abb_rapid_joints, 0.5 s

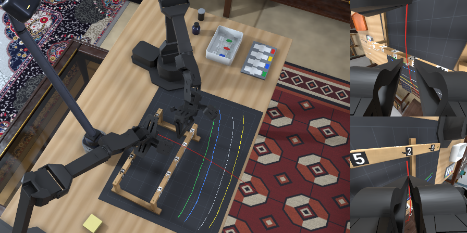R joints 73 28 78 13 37 62, 211 116 120, 5 62 -79, -7 79 61, 0. L joints 44 -8 125 36 35 25, 294 152 138, 14 -60 -78, -6 79 -62, 18. Camera 648 -474 1469, -27 44 -86, 85 52 0
T_ROB_R: MoveAbsJ [73.0,28.2,78.2,13.0,36.9,61.9], vmax, fine, tool0;
T_ROB_R: g_MoveTo 0.0;
T_ROB_L: MoveAbsJ [43.5,-8.3,125.2,36.2,35.1,24.7], vmax, fine, tool0;
T_ROB_L: g_MoveTo 18.0;

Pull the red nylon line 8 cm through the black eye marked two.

! wait
